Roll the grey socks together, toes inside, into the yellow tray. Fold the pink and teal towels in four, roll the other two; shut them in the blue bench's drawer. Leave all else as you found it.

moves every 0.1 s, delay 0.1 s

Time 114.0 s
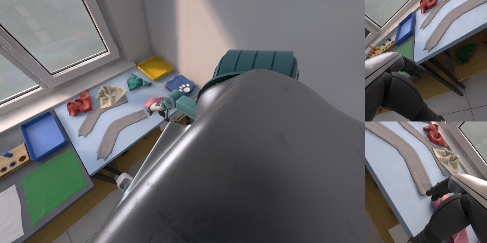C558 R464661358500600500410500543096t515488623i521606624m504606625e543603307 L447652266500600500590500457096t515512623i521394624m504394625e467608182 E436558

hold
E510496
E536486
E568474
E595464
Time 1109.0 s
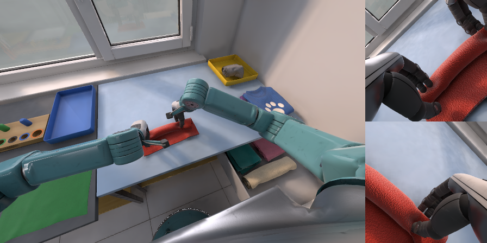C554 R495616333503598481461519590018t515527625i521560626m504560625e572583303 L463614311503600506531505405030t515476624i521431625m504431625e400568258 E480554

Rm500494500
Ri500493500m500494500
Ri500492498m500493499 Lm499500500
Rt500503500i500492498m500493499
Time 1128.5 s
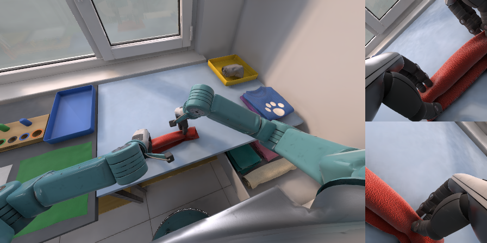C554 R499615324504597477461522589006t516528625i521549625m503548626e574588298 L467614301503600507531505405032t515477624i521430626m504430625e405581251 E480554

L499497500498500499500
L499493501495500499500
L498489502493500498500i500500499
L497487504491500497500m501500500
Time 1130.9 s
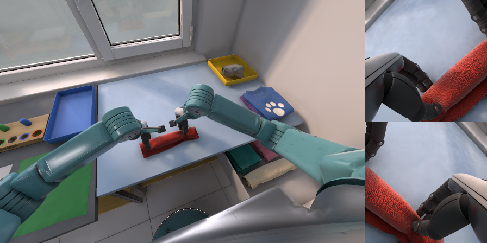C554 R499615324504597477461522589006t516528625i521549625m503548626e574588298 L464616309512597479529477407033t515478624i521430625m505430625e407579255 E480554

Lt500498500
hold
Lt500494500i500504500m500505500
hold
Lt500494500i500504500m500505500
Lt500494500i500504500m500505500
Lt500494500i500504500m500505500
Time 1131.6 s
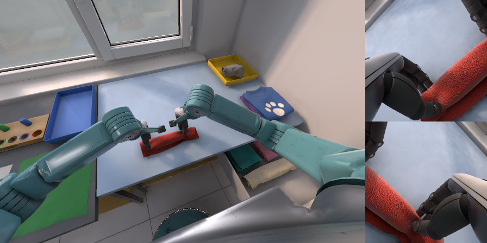C554 R498615324504597477461522589006t516528625i521549625m503548626e574588298 L464616309512597479529477407026t515475625i521434625m505434625e407579255 E480554

Lt500499499i500505500m500505500
Li500505500m500506500
Li500505500m500506500
Li500505500m500506500
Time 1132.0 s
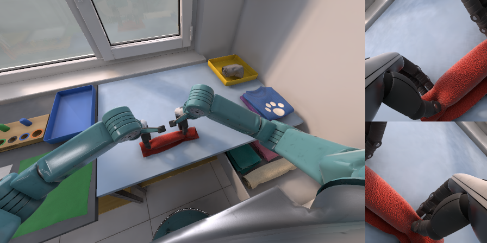C554 R498615324504597477461522589006t516528625i521549625m503548626e574588298 L464616309512597479529477407020t515475625i521438625m505440626e407579255 E480554

Lt500499500i500506500m499506500
Li500506500m499506499
Li500507500m500507499
Li500507499m500507499
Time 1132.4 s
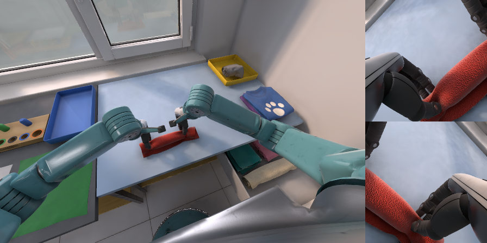C554 R498615324504597477461522589006t516528625i521549625m503548626e574588298 L464616309512597480530477407016t515477625i521444626m504446626e407579255 E480554

Li500508498
Lt501490499i499505498m500503498
Lt501484497i499508497m501504497
Lt502479496i499510496m501505497
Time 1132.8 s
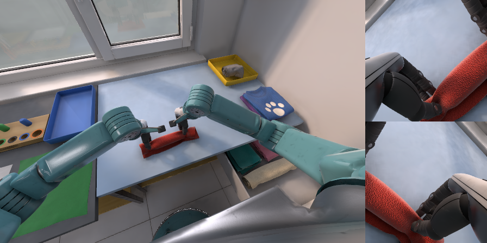C554 R498615324504597477461522589006t516528625i521549625m503548626e574588298 L464616309512597480529477407012t514477625i521449626m504450626e407579255 E480554

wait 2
Li498510496m500506497
Lt502482495m500507497
L499501499m501507497
hold
Li499510496
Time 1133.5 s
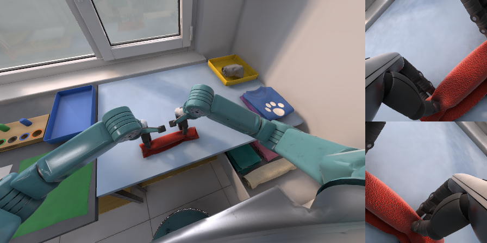C554 R498615324504597477461522589006t516528625i521549625m503548626e574588298 L464616309512597479529477407008t514474625i521451625m503451626e407579255 E480554

hold
hold
Lt502482496i498511496m500508497
L500502499
hold
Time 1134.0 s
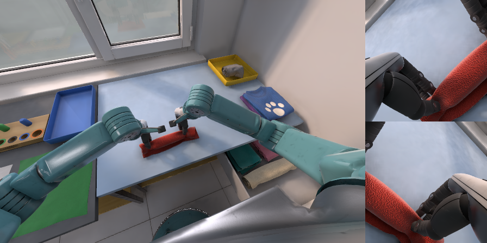C554 R498615324504597477461522589006t516528625i521549625m503548626e574588298 L464616309512597480530477407007t514474625i523452625m504451626e407579255 E480554

Lt502480495i497509496
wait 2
R500499502503500501500 L498499501503500501500
R499496504506500502500 L497497504505500502500
R497495509507500503500 L495496509507500503500e496495501
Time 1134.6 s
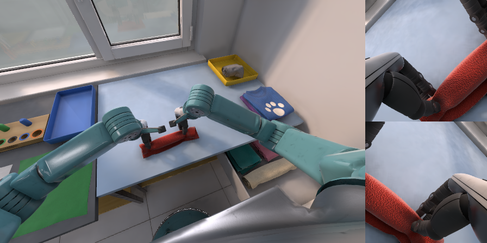C554 R498615324503598479461521590006t516528625i521549625m503548626e574588298 L464615309511598481530478407007t514474625i521453624m504452626e407579254 E480554

R495496513507500503500 L494496514508500503500e496494502
R495497516507500503500 L493496516507500502500e497495502
R495498516507500503500 L493497517506500502500e498497501
R495498515508500503500 L494498517507500502500e498497501
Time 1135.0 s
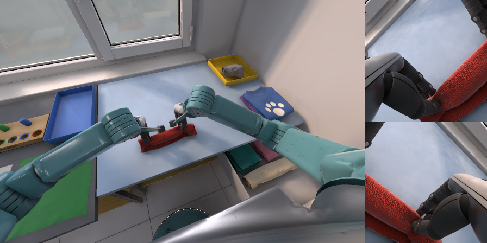C554 R497613328500599487460512591005t516528625i521549625m503548626e574587298 L462614313508599490530488405006t514474625i521453624m504452627e405577255 E480554

R495498513510500504500 L495498515509500503500
R497498509513500506500e510501495 L495498511512500504500
R499497506515501507500e514502492 L497497508515500504500
R500497503515500507500 L498498505516500505500
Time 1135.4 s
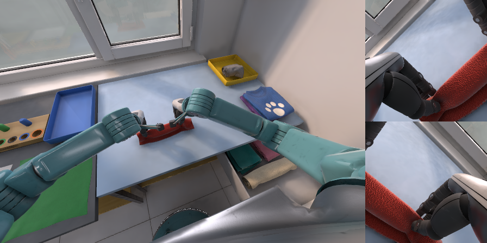C554 R494612335493600503460495592005t516529625i521549625m503549626e576587297 L459612321503600503530502405006t514473625i521453624m504452627e405576255 E480554

R500498501515500507500 L498498503517500505500
R501499498516500507500m502493497 L500498500517500505500
R502499495516500506500 L501498496517500505500
R502499493516500506500 L502499494517500505500
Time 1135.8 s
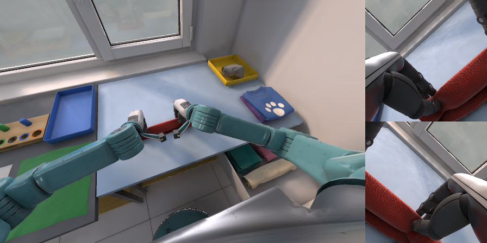C554 R494611336484595525462471588005t516529625i522550625m503549627e582590292 L459611323497596527529527408006t514473625i521453624m504452627e403579252 E480554

R502499492515500507500 L502500493516500505500e499508491
R504501491515500507500 L503501492516500506500e501508492
R505502490516500507500 L504502489517500506500e502510490
R505504488516500507500 L505504487517500505500e504512489
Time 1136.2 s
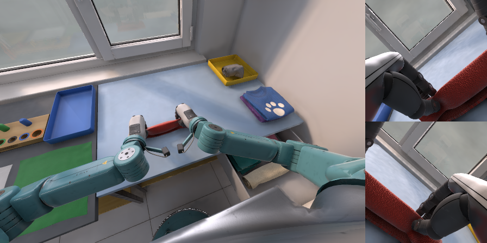C554 R495610334475586545466449579005t517530624i522550625m504550627e588593283 L459610321490587549526550417005t514473625i521453624m504452627e403582248 E480554

R505505486515500507500 L505505486516500505500e505512489
R506507485514500506500 L506506485515500505500e506512489
R506508484513500505500 L506507483514500504500e507511490
R505506486509500503500 L505507486510500503500
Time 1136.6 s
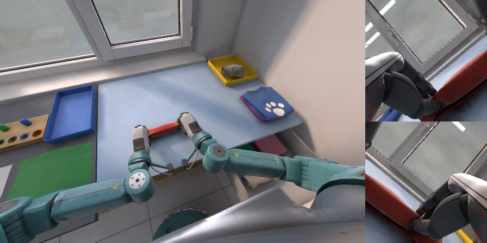C554 R497611329467571562472430565005t517530624i522550625m504550627e593595272 L461612316484572568522570432005t514472625i521453624m504452627e405587243 E480554

R504504490505500502500 L504505490505500502500
R502503495 L502503495
hold
hold
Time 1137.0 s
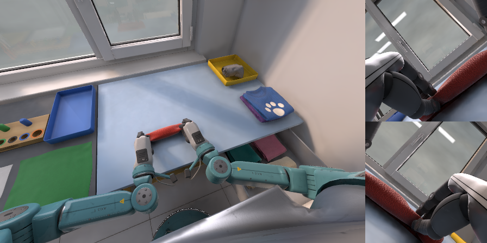C554 R498613324465564568474423559004t517530624i522550625m504550627e595596267 L463613312482564574520577439005t514472625i521453624m504451627e407590241 E480554

hold
hold
R500499502494501498500t500513496i499492497m500495496 L499499501494500498500t502484496i499506498m501504497
R500497502488501495500t499504498i500505500m499507499e499497512 L499498502488500496500t502493498i500492502m500493498
R500497501485500493500t498495500i500517501m500515500 L499498501485500495500t501503499i500481501m500482498
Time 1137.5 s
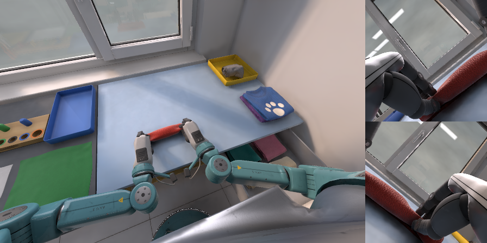C554 R498613325466568565473427563005t517530624i522550626m504550627e594596268 L463613312483569571521572434006t514472625i521452625m504450627e407590241 E480554

R500498500485500493500t498491500i499521500m500516499 L500498500484500495500t501507500i500478501m500481499
R500498500486500494500t498490501i499519499m501519499 L500498500484500495500t500509500i500480499m501483499
R500498499486500494500t500494500i499510498m500511498 L500498500485500495500t500505500i500487498e498493508
R500499499485500494500t500498500i500503499m500505499 L500499499485500495500i500496499m500497500
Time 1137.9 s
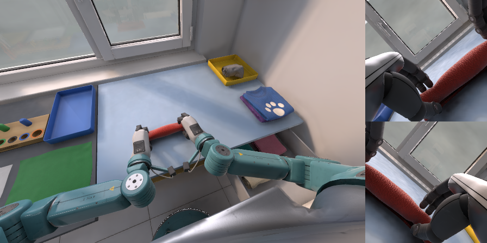C554 R499613324474583549467445577035t515522625i521572625m504571626e593595274 L463613311489584553526554420034t515478624i521429626m504429625e405588242 E480554

R500500499485500494500i500499500 L501499499485500495500
R500501499485500493500 L501500499485500496500
R500500500485500493500 L500500500485500496500i500501500
R499501500485500494500e488496518 L500501501485500495500
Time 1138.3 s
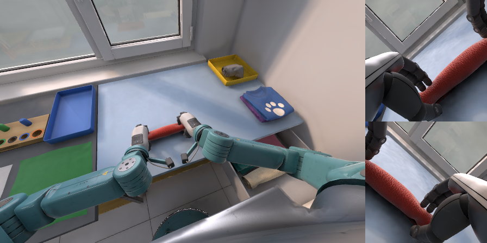C554 R499613323482594529463466586037t515521624i521572625m504573625e589594280 L464613310494594533529533410037t515479624i521427625m504427625e405586245 E480554

R500501500485500494500 L500501500485500495500
R500501500485500494500 L500501500485500495500
R499501500486500494500m500499500 L500502500486500496500m500501500e501494509
R500501500491500496500m500499501 L500501501491500497500
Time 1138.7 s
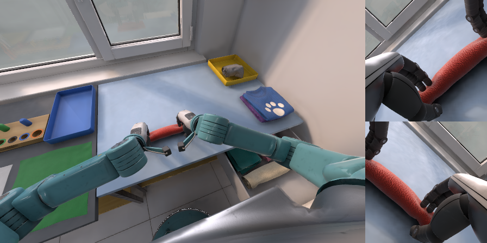C554 R499613322491599508461488591037t515521624i521572625m504573625e583593287 L464614309502599512530511405037t515479624i521427625m504427625e406584248 E480554

R500501500i501500501 L500501500496500499500
Li500501501
Rm500499500
hold
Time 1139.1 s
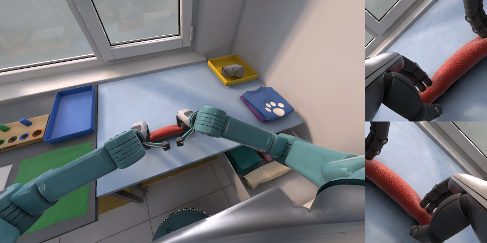C554 R499613322493600503461494592037t515521624i521572626m504573626e581592289 L464614309503600506530505405037t515479624i521427626m504427625e406583250 E480554

Li500501500
R500500500499500499500 Lm500501500
R500497501497500498500
R500492502494500498500i500500499
R499487503492500497500m500498499
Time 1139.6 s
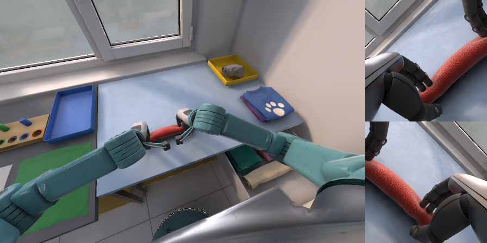C554 R499612322495600500460498592036t515521624i522572626m504573626e580592290 L464614309503600506530505405036t515479624i521428626m504428625e406583250 E480554

R497486507490500496500i499500499 Li500500499
R495490513489500495500m500500499
R494496516489500495500m500501500
R495501516489500495500i500500501
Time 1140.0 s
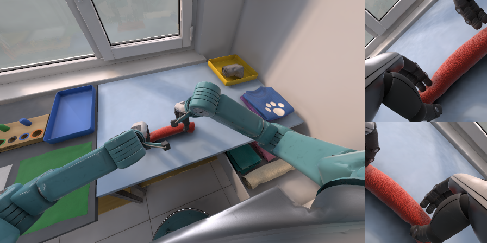C554 R498607325501599485461514591036t515521624i521572625m504571625e573589296 L464614309503600506530505405036t515479624i521428625m504428625e406583250 E480554

R495505514491500496500
R496506511494500497500
R498505507496500499500
hold
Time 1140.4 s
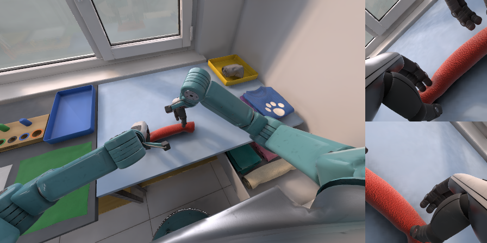C554 R497609330506596474462527588036t515521624i521572626m504572625e566587300 L464614309503600506530505405036t515479624i521428625m504428625e406583250 E480554

R500501500500500500500
Li500500501
R500500500
hold
R500502500501500500500
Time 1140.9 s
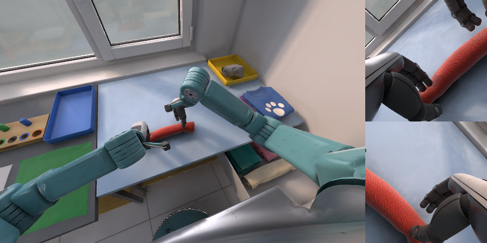C554 R496610330506596473462527588036t515521624i521572626m504572625e566587301 L464614309503600506530505405036t515479624i521428626m504428625e406583250 E480554

R500505499
R501508498501500501500
R501509498502500501500
R501509498503500501500 Lm500499500
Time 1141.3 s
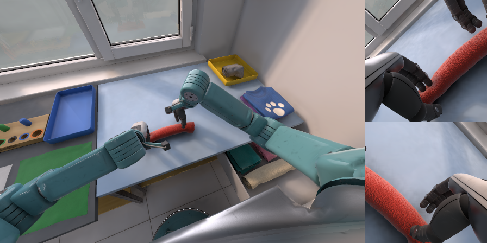C554 R497611330506596474462526589036t515521624i521572626m504572625e567588300 L464614309503600506530505405036t515479624i521428626m504428625e406583250 E480554

R501510498
R501509498502500501500 Li499500499
R500506499 Lm500501500
R500504499
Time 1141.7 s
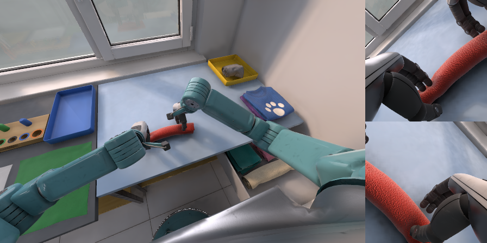C554 R497615329504597477461523589036t515521624i521572626m504572625e569589297 L464614309503600506530505405036t515479624i521428626m504427625e406583250 E480554

R500502500
hold
L499501500i501500500
hold
Rt500505500i500493499m500496500
hold
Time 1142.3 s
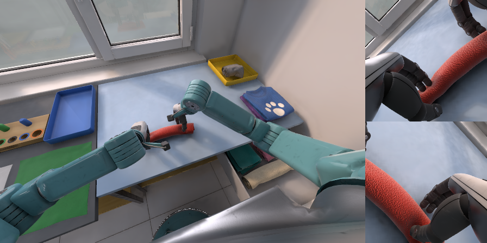C554 R497616329504597478461522589036t515521624i521572626m504572625e569590297 L464614309503600506530505405036t515479624i521428625m504428625e406583250 E480554

Ri500494500m500496500 Li500500501
Rt500504500i500496500m500496500
Rt500505500i500496500m500496500 Lm500500501
Ri500495500m500496501
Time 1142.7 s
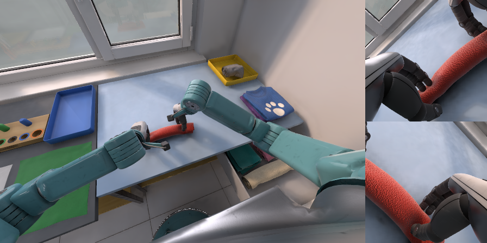C554 R497616329504597477461522589027t515524624i521565625m504567625e569590297 L464614309503600507530505405036t515479624i521428626m504428625e406583250 E480554

Rt500503500i500495500m500496501
Rt500501500i500494500m500495500
Ri500494500m500494500
Ri500493499m500494499
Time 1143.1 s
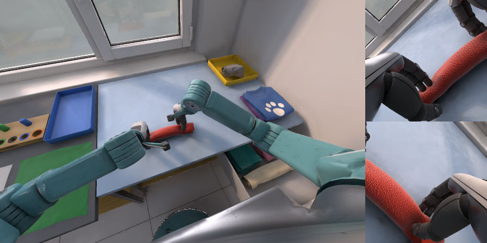C554 R497616329504597477461522589022t515525625i521561626m504563626e569590297 L464614309503600507530505405036t515479624i521428626m504428626e406583250 E480554

Ri500492499m500494499
Ri500492499m500494499 Lm500500499
Ri500493499m500495500
Ri500492498m500495500
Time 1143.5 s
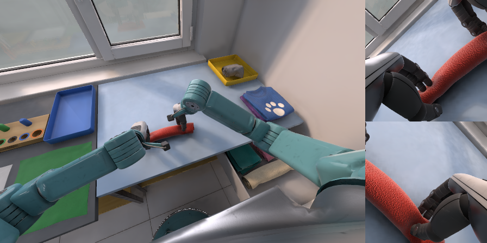C554 R497616329504597478461522589018t515523625i521555626m504556625e569590297 L464614309503600507530505405036t515479624i521428626m504428626e406583250 E480554

Rm500494499
Ri499497499m500493499 Li499499499
Rm500493499
Rt501512498i499495498m500498498
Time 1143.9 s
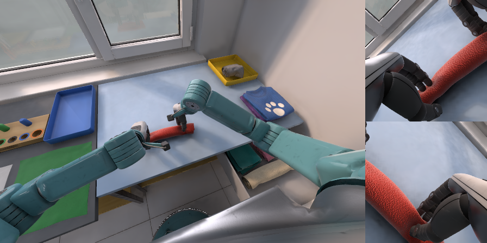C554 R497616329504597478461522589016t515521625i522552626m504552626e569590297 L464614309503600507530505405036t515479624i521428625m504428625e406583250 E480554

Rt501518497i499491497m500497497
Rt502522495i499489496m501495497
Ri499489496 Li500500501m499500501
hold
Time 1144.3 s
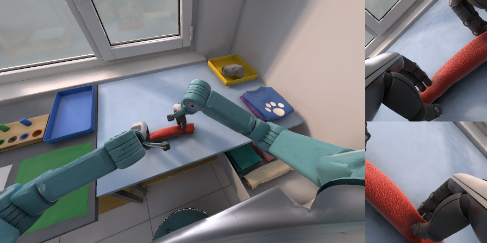C554 R497616329504597478461522589013t515524625i521551626m504552626e569590297 L464614309503600507530505405037t515479624i521427625m504428625e406583250 E480554

Li501500501
R501502499
Ri499489496 Li501500500
Rt501519496
Lm501500500
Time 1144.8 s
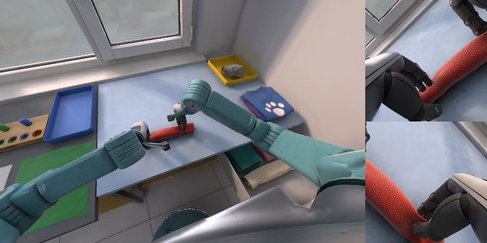C554 R497615329504597478461522589011t515525625i522550626m505551626e570590297 L464614309503600507530505405036t515479624i521428626m503427626e406583250 E480554

Rt501520495i498490496m500493497
hold
R500502499m500492497 Li499500500
Ri499489496
R501502499
Rt502521495
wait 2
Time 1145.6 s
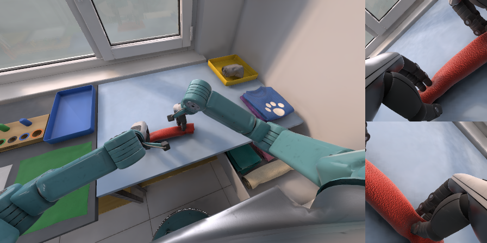C554 R497615329504597478461522589009t515525625i523548625m504550626e570590297 L464614309503600507530505405036t515479624i521428626m504427626e406583250 E480554

L500498500498500499500m500500499
L500493500495500498500
L499489501493500498500
L498486504491500497500
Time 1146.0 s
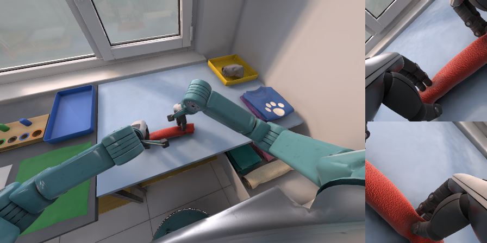C554 R497615329504597478461522589009t515525625i523549625m504550626e570590297 L464612309505600502530500405036t515479624i521428626m504427625e406582250 E480554

L496488509489500497500
L495492514488500496500m500500501
L495498516488500496500
L496504515489500496500
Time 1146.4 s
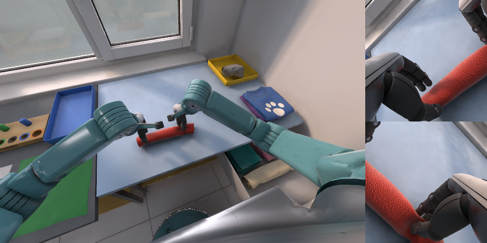C554 R497615329504597478461522589009t515525625i523548625m504550626e570590297 L462608312510599486530484406036t515479624i521428626m504427625e407579255 E480554

L497506512492500498500
L498506509495500499500
L499503505498500499500
hold
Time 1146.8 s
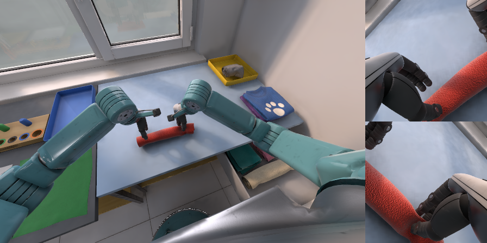C554 R497615329504597478461522589009t515525625i523548625m504550626e570590297 L461610316513596475529472408036t515479624i521428626m504427626e410577258 E480554

hold
hold
L500503500
L500505499
L500508498501500501500
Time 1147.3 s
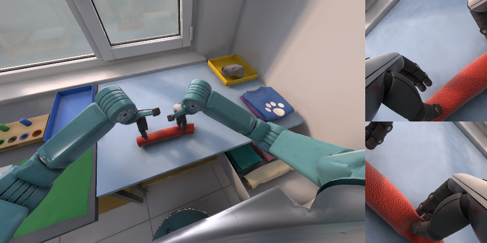C554 R497615329504597478461522589009t515525625i523548625m504550626e570590297 L461610316513596475529473408036t515479624i521428626m504427626e410577258 E480554

L501509498502500501500
L501510498503500501500
L501510498
L500509498502500500500
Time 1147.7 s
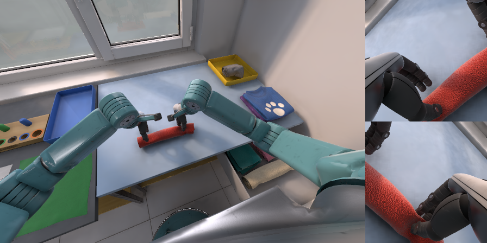C554 R497615329504597478461522589009t515525625i523548625m504550626e570590297 L461614316512597478529475408036t515479624i521428626m504427626e410579256 E480554

L501507499
L501504499
hold
L500502500500500501500
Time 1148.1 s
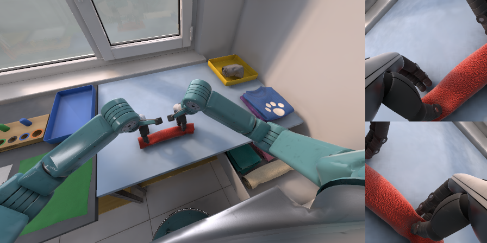C554 R497615329504597478461522589009t515525625i523549625m504550626e570590297 L462616315512597480529477407036t515479624i521428626m504427626e409580255 E480554

Lt501500501
hold
hold
Lt500497500i500503500m500503500
Lt500494500i500506500m500506500
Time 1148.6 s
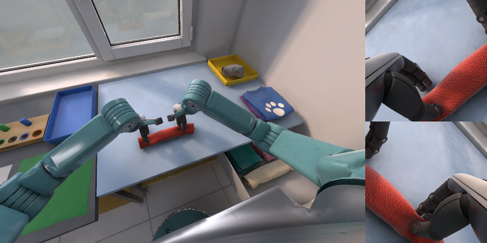C554 R497615329504597478461522589009t515525625i523549625m504550626e570590297 L462616315511597479530477407036t515479625i521428626m504427626e409580255 E480554

hold
Lt500494500i500506500m500506500
L500502500t500499500i500506500m500506500
Li500506500m500506500
